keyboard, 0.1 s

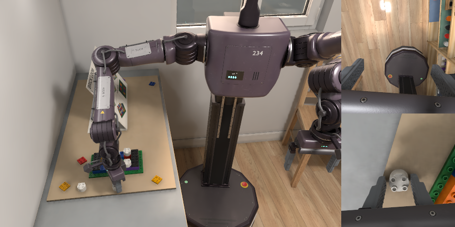R -210 902 683, 1 100 0, -51 1 86, 40. L 400 617 534, 0 100 0, -100 0 6, 110. Base. Camera 1730, 0 62 78, 100 0 0

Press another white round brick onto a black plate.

R> a1 x39
